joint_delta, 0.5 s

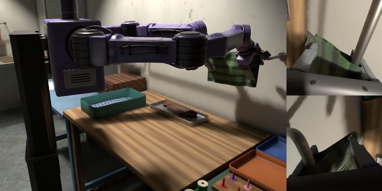R joints 90 40 93 70 -89 -58 -55, 757 -232 304, 68 18 -71, -69 -18 -70, 70. L joints 93 -5 90 54 -102 -95 16, 697 -41 312, 68 19 -71, 68 18 71, 70. Torso joints 821. Base. Camera -67 -993 536, 36 88 -32, 92 -38 -1

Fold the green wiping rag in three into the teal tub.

R500537515557490479528499 L492509529537492457527499 T501
